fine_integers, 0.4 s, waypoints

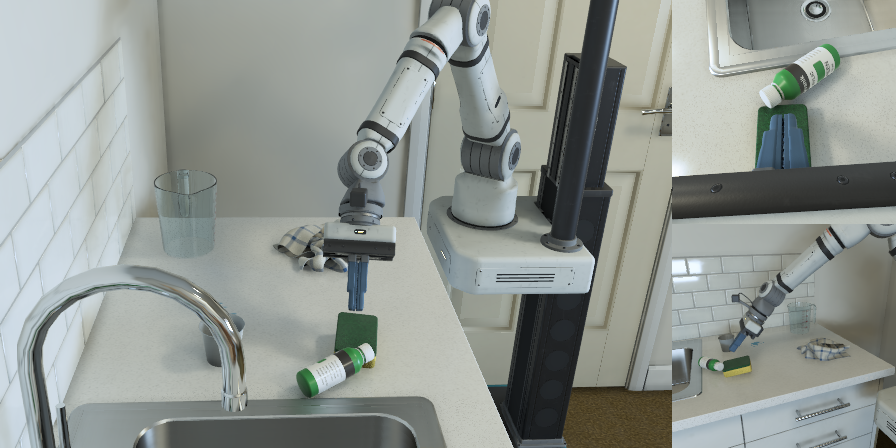R 423 577 93, 8 63 -77, 99 -10 2, 0. Camera 555 1566 681, -9 -91 -42, -100 8 4
42304,57665,9252,-19203,-17567,-7168,19

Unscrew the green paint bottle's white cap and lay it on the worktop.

42058,59628,9051,-14156,-25435,-7333,5376
